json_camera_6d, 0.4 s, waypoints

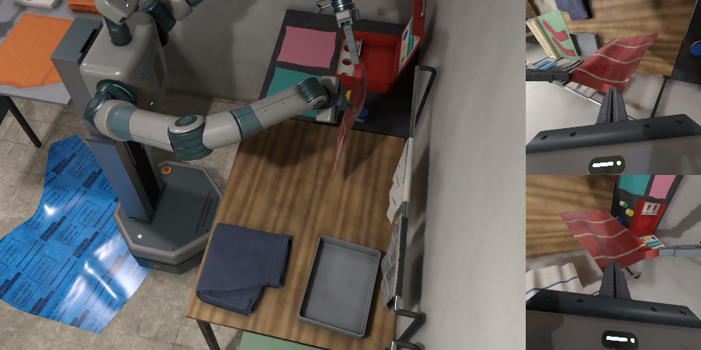R 265 -217 1513, 53 0 85, 12 -99 -8, 2. L 310 -382 1617, 28 92 26, 23 -33 92, 2. Base. Camera 2436, -2 -54 -84
{"right": {"position": [0.265, -0.217, 1.513], "rotation": [-0.839, -0.144, 0.524, 0.122, -0.990, -0.076], "gripper": 0.002}, "left": {"position": [0.310, -0.382, 1.617], "rotation": [-0.932, 0.198, 0.305, 0.231, -0.326, 0.917], "gripper": 0.002}, "base": [0.000, 0.000, 0.000]}

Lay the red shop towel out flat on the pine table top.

{"right": {"position": [0.315, -0.176, 1.538], "rotation": [-0.826, -0.132, 0.547, 0.110, -0.991, -0.074], "gripper": 0.005}, "left": {"position": [0.360, -0.341, 1.642], "rotation": [-0.922, 0.218, 0.319, 0.241, -0.321, 0.916], "gripper": 0.000}, "base": [0.000, 0.000, 0.000]}
